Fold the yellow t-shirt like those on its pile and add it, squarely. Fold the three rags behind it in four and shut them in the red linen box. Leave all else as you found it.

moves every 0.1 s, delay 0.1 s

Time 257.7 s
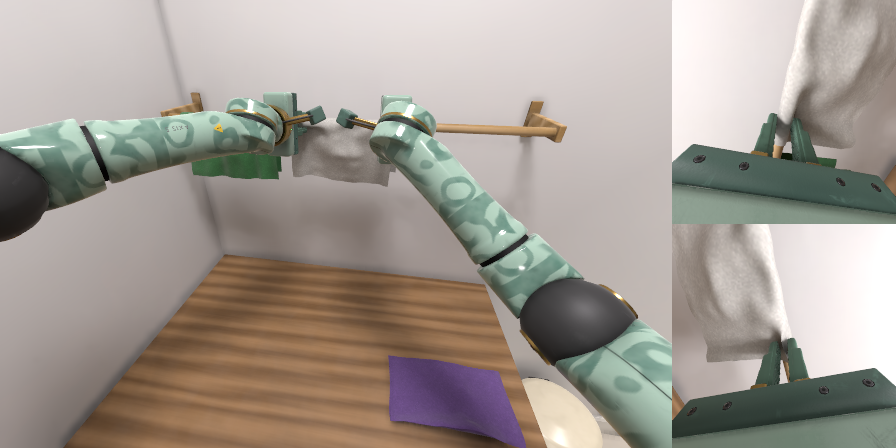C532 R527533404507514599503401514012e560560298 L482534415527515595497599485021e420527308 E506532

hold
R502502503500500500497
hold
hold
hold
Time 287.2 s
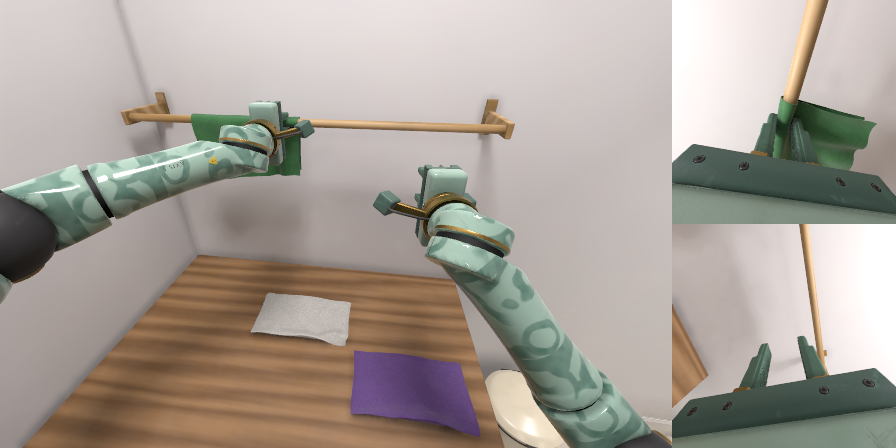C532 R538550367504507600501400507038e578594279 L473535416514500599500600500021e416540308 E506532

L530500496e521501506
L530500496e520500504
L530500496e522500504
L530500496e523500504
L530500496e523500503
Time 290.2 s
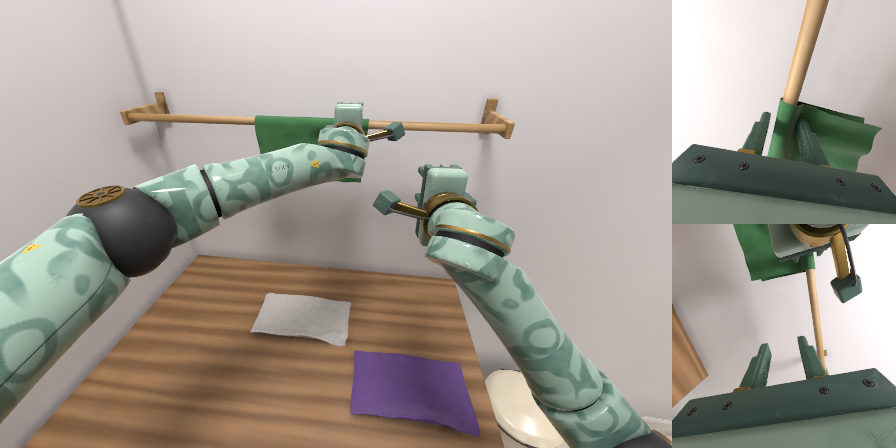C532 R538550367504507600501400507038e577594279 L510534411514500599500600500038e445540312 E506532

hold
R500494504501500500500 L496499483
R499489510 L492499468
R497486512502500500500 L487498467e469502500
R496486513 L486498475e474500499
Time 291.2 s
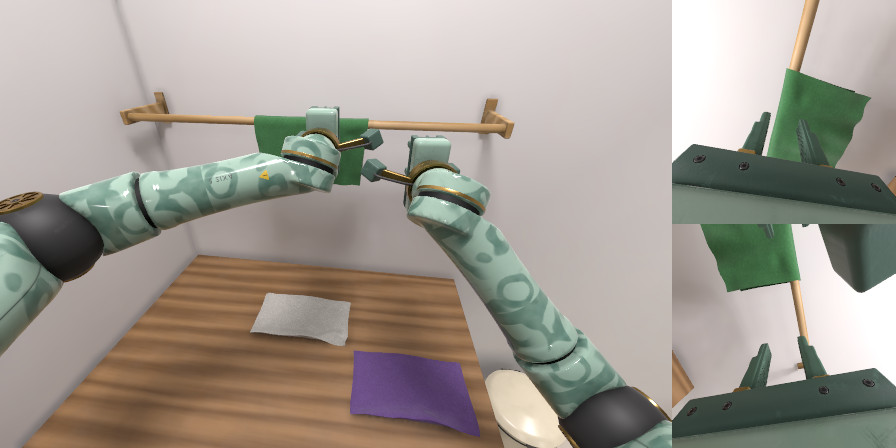C532 R532540380505504600501400504038e570583288 L496534397517500599500600500038e420542309 E506532

R475489519 L461500501500502500500
R474491517 L464500503500502500500
R475492516501499500500 L466499504500502500500
R474493515 L467498505500503500500e474496488
R474494514502500500500 L468498506500503500500e475495487
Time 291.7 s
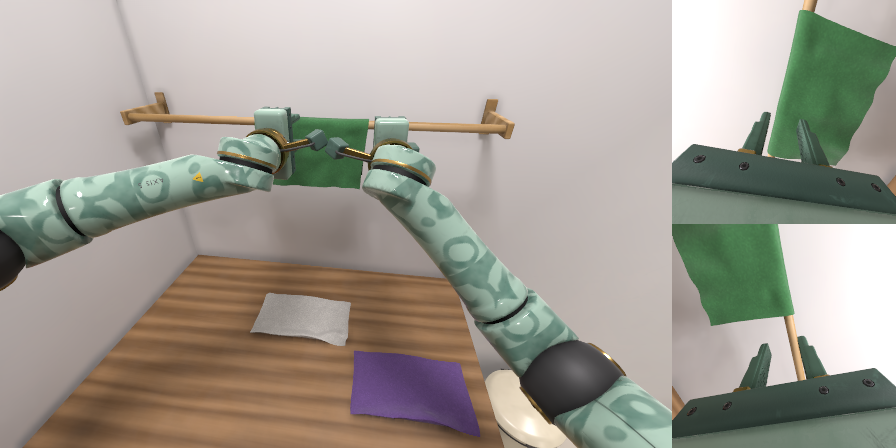C532 R520535390504502600500400502038e559574294 L477534398520500598500600500038e404542304 E506532

R472496513 L467499508500502500500e479497488
R473497511 L470499508500502500500
R482498506 L481499505
hold
hold
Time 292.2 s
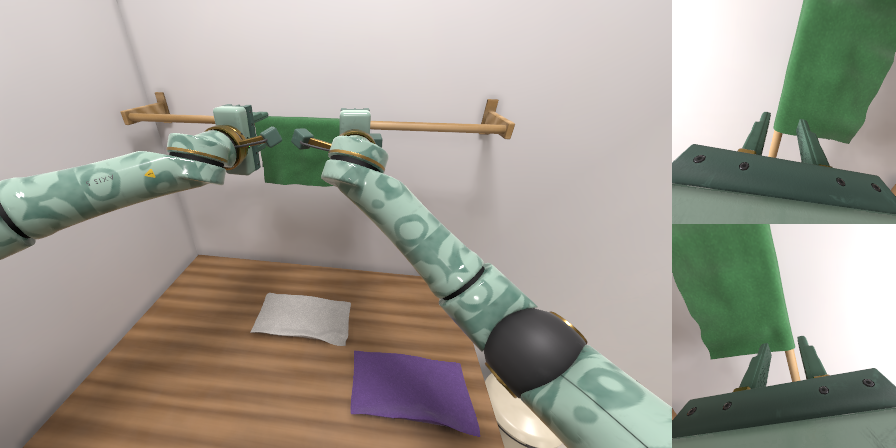C532 R508534396505501600500400501038e550568295 L463534402524500597500600500038e397541300 E506532

hold
hold
hold
hold
R501499499501500500500
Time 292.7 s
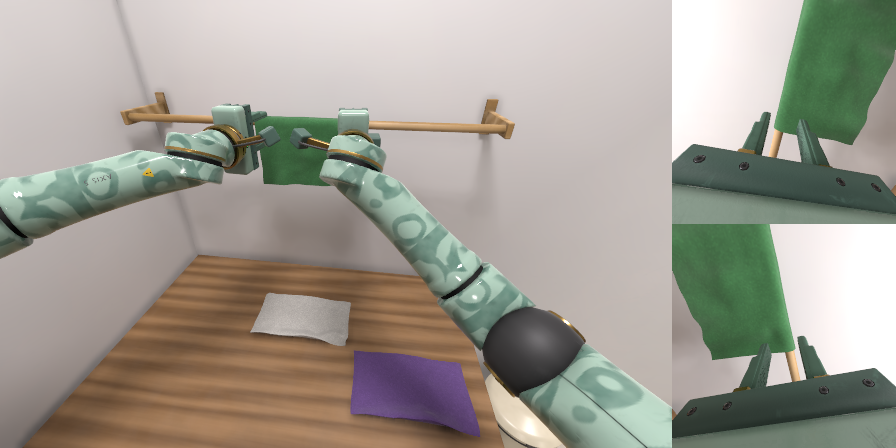C532 R508534396505501600500400501038e550568295 L463534402524500597500600500038e397541300 E506532

R500499499
R500499500500500500500
R500498503497500500500 L498499504497500500500
R501497507494500501500 L497498510494500501500
R501497509492500501500 L497497513492500501500
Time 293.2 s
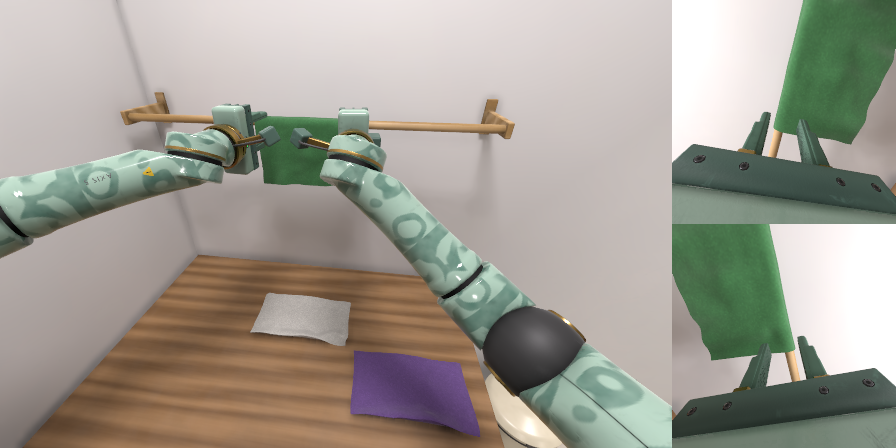C532 R508533397505502600500400502038e549565296 L463534403524503597500600497038e398539300 E506532

R501498510491500501500 L497498512492501501500
R501499510491500501500 L497499512491500501500
R501499510492500501500 L499500512492500501500
R502500510494500501500 L501500512494500501500
R502501511 L502500512
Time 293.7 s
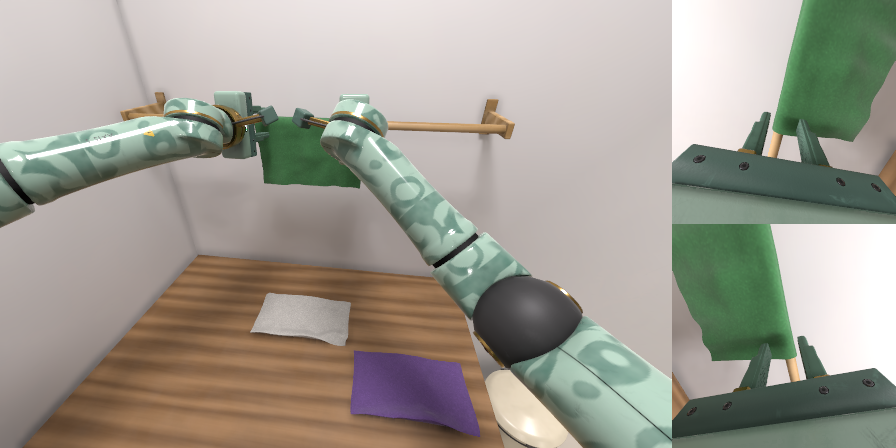C532 R509533403505517598502402517038e545555297 L462534410524517596498598483038e403531302 E506532

R502502512 L501501513
R502502512 L501503512
R502501508 L501502508
hold
R500499499
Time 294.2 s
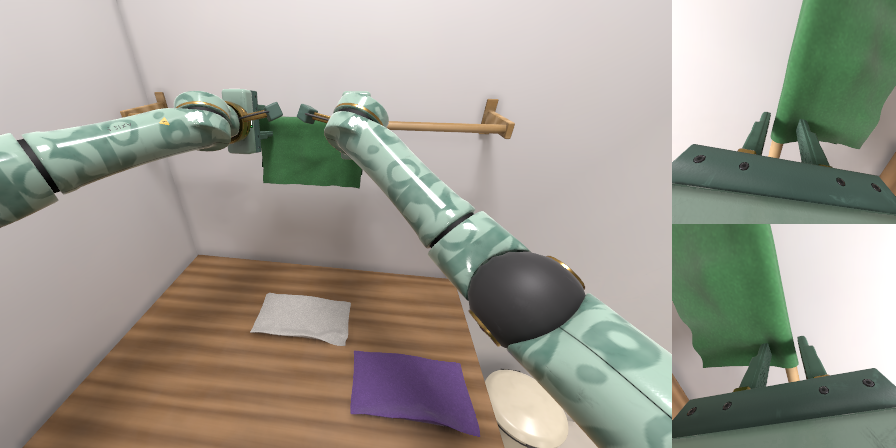C532 R510534408504519598502402519038e543550297 L462535416524519595497598481038e408531304 E506532

hold
hold
R500499499500500500497 L501500499500500500497
R500499499
L500499499
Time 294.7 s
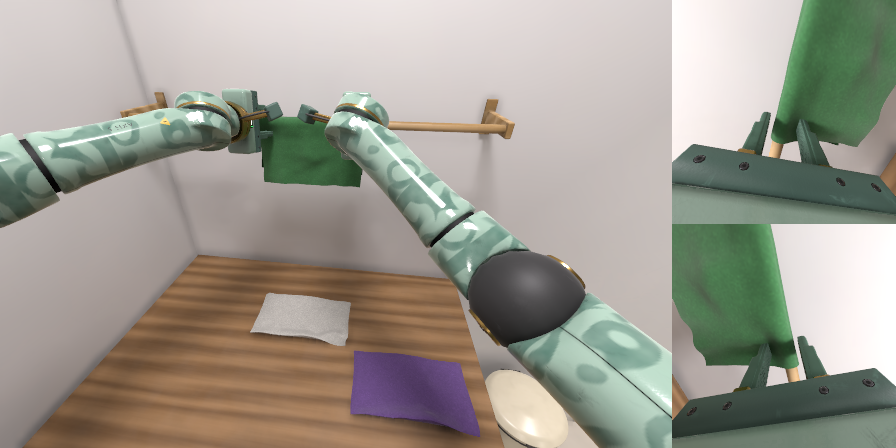C532 R510534408504519598502402519035e543550297 L463535416524519595497598481035e408531304 E506532

R500499499500500500497 L500499499500500500497
hold
R500499499500500500497 L500499499500500500497
hold
R500499499500500500497 L500499499500500500497
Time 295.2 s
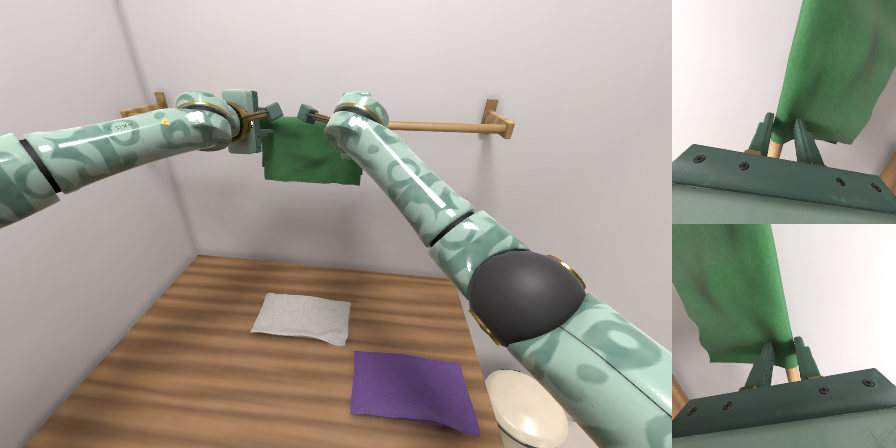C532 R510534408504519598502402519029e543550297 L463535416524519595497598481029e408531304 E506532

hold
R500500499500500500497 L500499499500500500497
hold
R500500500500500500497 L500499500500500500497
hold
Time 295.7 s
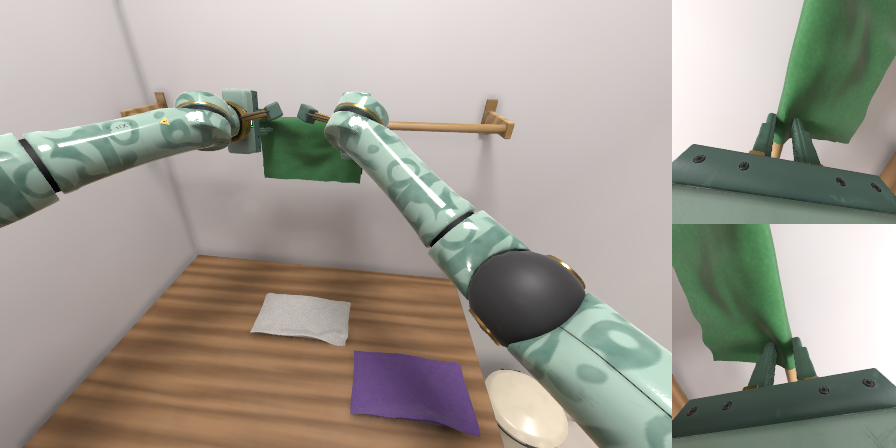C532 R510533408504518598502402518021e543550297 L462534416524519595497598481020e408531304 E506532

R500502500499500501497 L500500500500500500497
hold
hold
hold
hold
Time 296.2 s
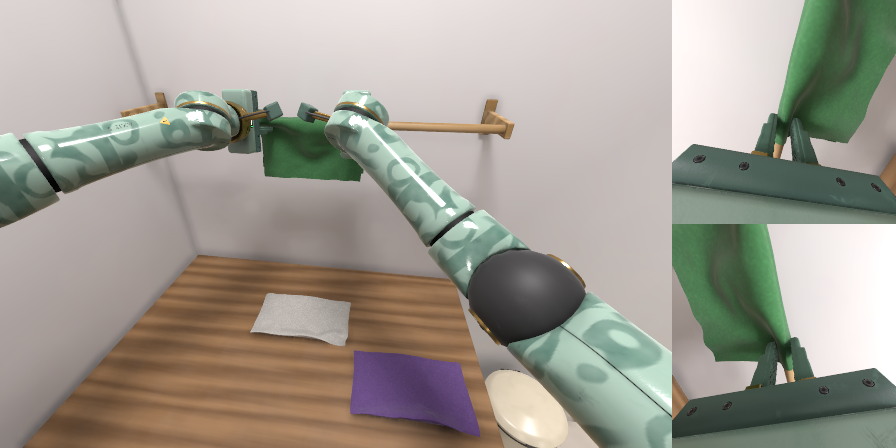C532 R510533408504519598503402518020e543550298 L462534416524519595497598481020e408531304 E506532

hold
hold
hold
hold
L500501501
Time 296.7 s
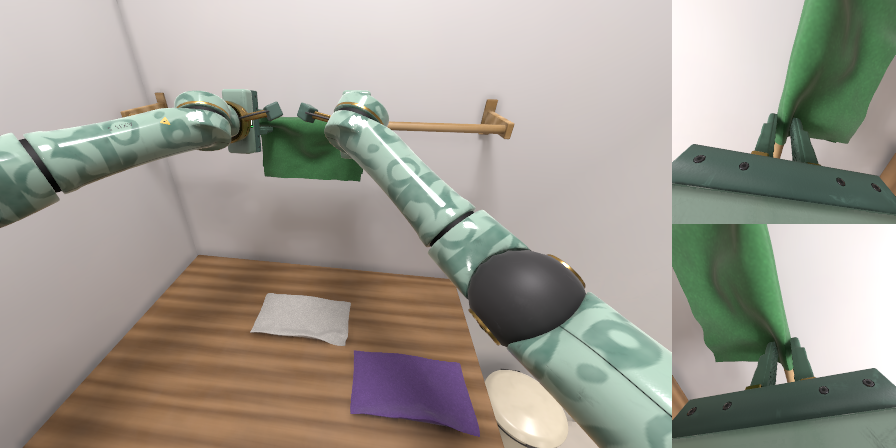C532 R510533408504518598503402518020e543550298 L462534416524519595497598481020e408531304 E506532

R501502500499500500497 L501501501
hold
hold
R501502501500500500500
hold
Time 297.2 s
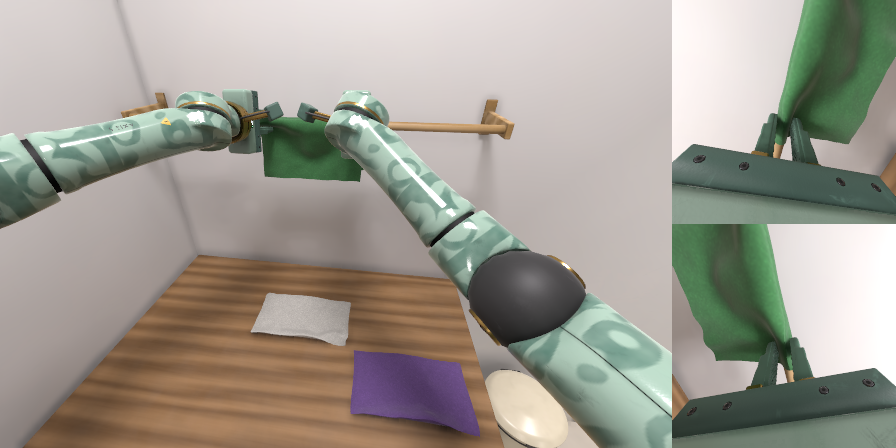C532 R510533408504519598503402518019e543551298 L463534416524519595497598482020e408531305 E506532

hold
hold
R501502501499500500497 L500501500
R500502500 L500501499
R500502499 L500501499
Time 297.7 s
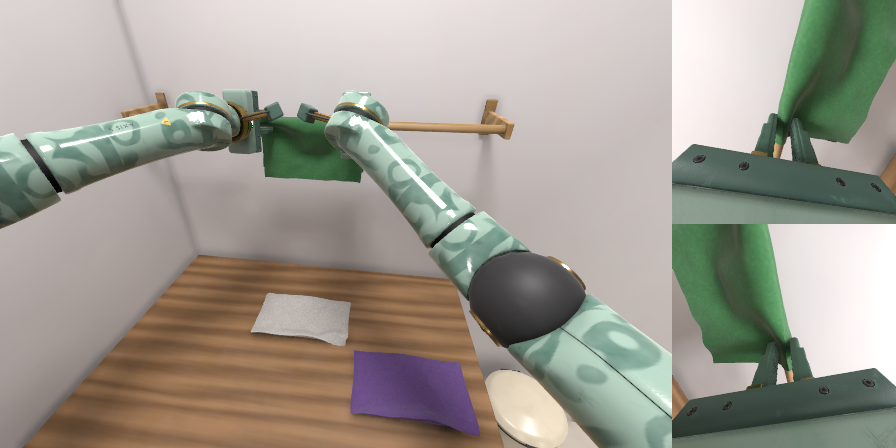C532 R510533408504518598503402518018e543551298 L463534416524518595497598482020e408531305 E506532

L500500498
R501502499499500500497 L500500497
R501501498 L500500497
R501501499500500500497 L500500498500500500497
R500500498 L499500498
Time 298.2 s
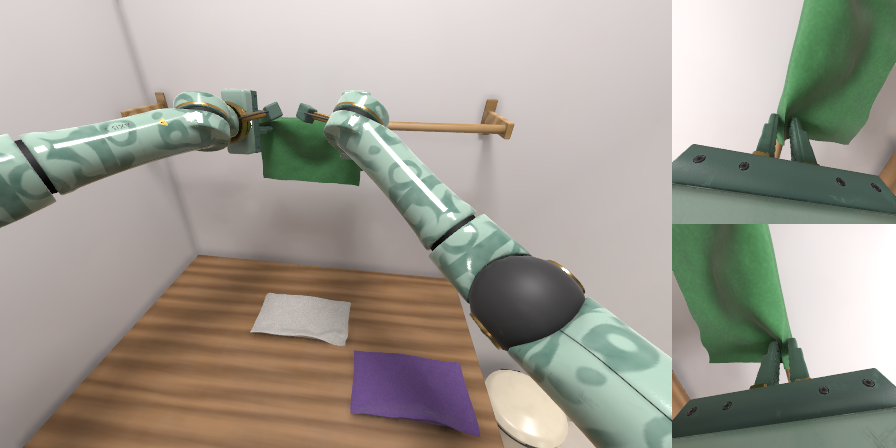C532 R509533407504519598502402519013e544552298 L463534415524519595497598481018e407531304 E506532

R500500498500500500497 L499500498499500500497
R500499497 L499499497
R500499497500500500497 L500499497500500500497
R500499497 L500499497e498496498
R500499497 L500499497500500500497e499496499
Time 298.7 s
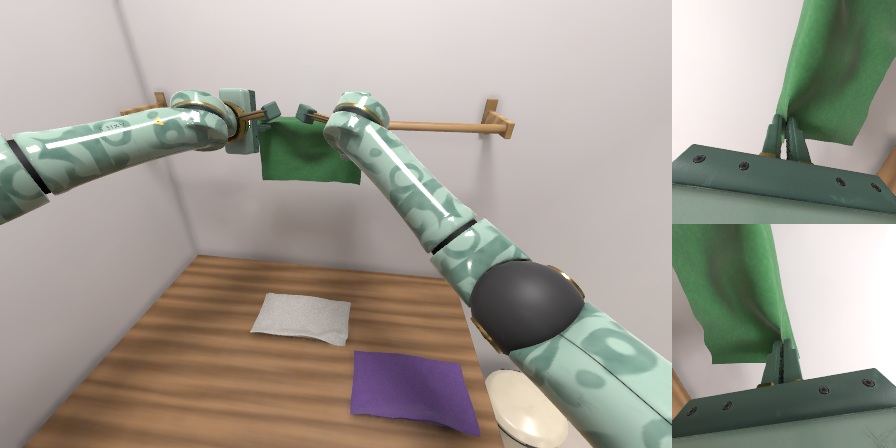C532 R509533405504519598502402518002e544554297 L462534414524519595497598481008e406531303 E506532

R500499497 L500498496
R499499497
R499499497500500500507 L500498497
R500499496 L500499496
R500499497 L500499496
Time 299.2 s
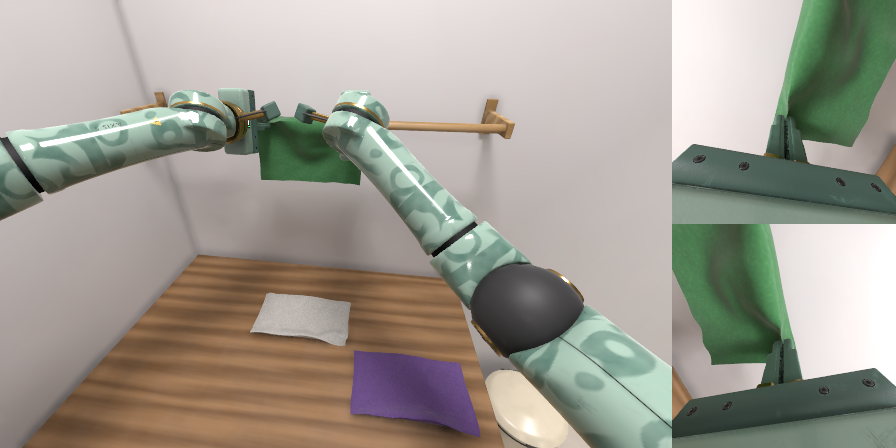C532 R509533404504519598502402519002e545555297 L462534412524519595497598481003e405530302 E506532

L499499498
hold
R500499499
hold
hold
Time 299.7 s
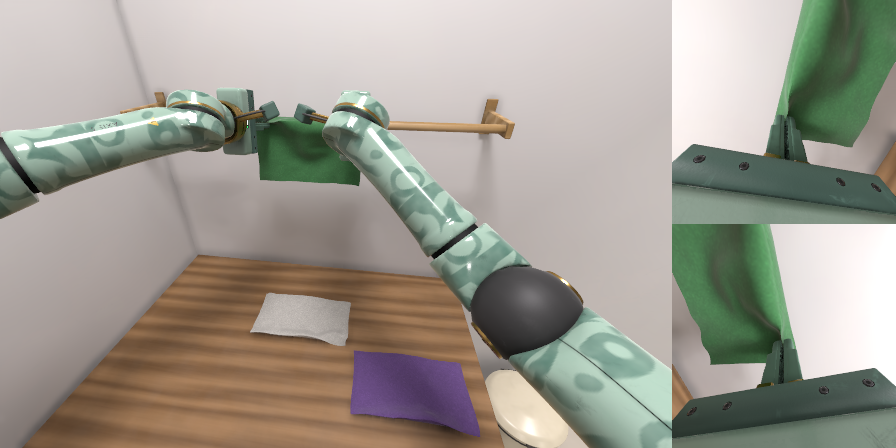C532 R509533404504519598502402519003e545555297 L462534412524519595497598481003e404530302 E506532

hold
hold
hold
L501499498
hold
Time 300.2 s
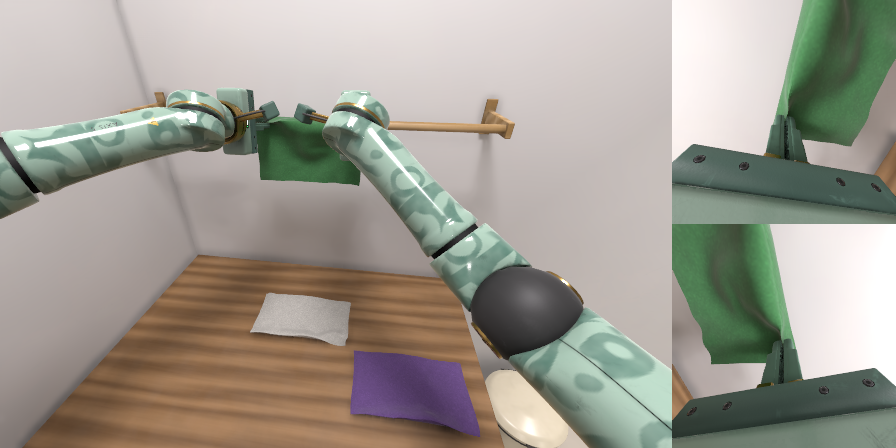C532 R509533404504519598503402519003e545555297 L462534412524519595497598481003e404530302 E506532

hold
L500499499
hold
R500497498500500500492 L500497498500500500497
R500489496501500500500 L500488494502500500500
